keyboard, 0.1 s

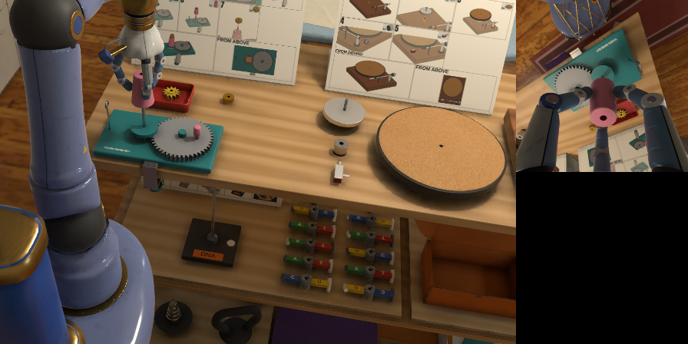R -177 814 1084, -1 100 0, -37 0 93, 35, tips 0 -24 147, 23 13 146, -22 13 146. Base. Camera 966, 5 69 72, 100 -8 0

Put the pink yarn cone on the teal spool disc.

> a1 f13 x15
